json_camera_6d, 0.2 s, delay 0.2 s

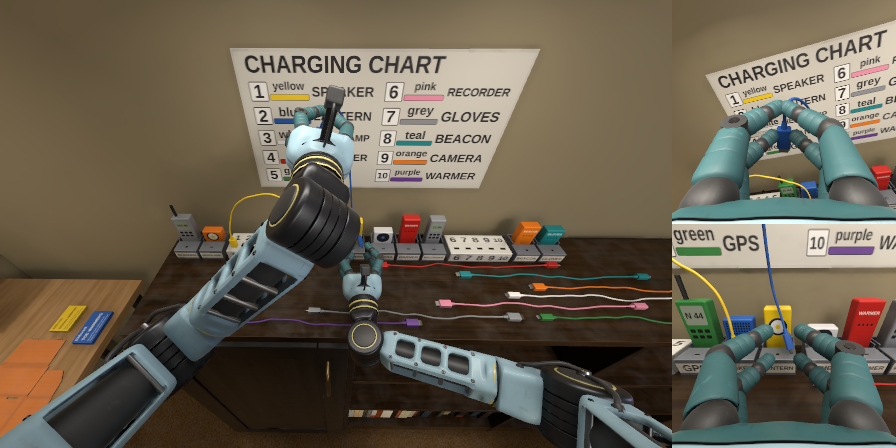R 57 69 652, 1 -68 73, 100 0 -1, 20, tips 19 -19 131, 19 18 131, -19 19 131, -19 -18 131. L -21 -152 412, 0 -69 73, 97 19 17, 0, tips 19 3 131, 19 -6 132, -19 -13 130, -19 13 130. Base. Head 0 43. Camera 577, 0 -73 -68
{"right": {"position": [0.057, 0.069, 0.652], "rotation": [-0.006, -0.729, -0.685, 1.000, 0.002, -0.012], "gripper": 0.020, "thumb": [0.019, -0.019, 0.131], "index": [0.019, 0.018, 0.131], "middle": [-0.019, 0.019, 0.131], "ring": [-0.019, -0.018, 0.131]}, "left": {"position": [-0.021, -0.152, 0.412], "rotation": [0.255, -0.701, -0.667, 0.967, 0.187, 0.173], "gripper": 0.000, "thumb": [0.019, 0.003, 0.131], "index": [0.019, -0.006, 0.132], "middle": [-0.019, -0.013, 0.130], "ring": [-0.019, 0.013, 0.130]}, "base": [0.000, 0.000, 0.000], "head": [0.001, 0.750]}

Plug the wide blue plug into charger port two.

{"right": {"position": [0.057, 0.069, 0.652], "rotation": [-0.006, -0.729, -0.685, 1.000, 0.002, -0.011], "gripper": 0.020, "thumb": [0.019, -0.018, 0.131], "index": [0.019, 0.019, 0.131], "middle": [-0.019, 0.018, 0.131], "ring": [-0.019, -0.019, 0.131]}, "left": {"position": [0.000, -0.157, 0.407], "rotation": [0.254, -0.701, -0.667, 0.967, 0.188, 0.172], "gripper": 0.000, "thumb": [0.019, -0.025, 0.110], "index": [0.019, 0.035, 0.098], "middle": [-0.019, 0.026, 0.103], "ring": [-0.019, -0.025, 0.103]}, "base": [0.000, 0.000, 0.000], "head": [0.002, 0.750]}
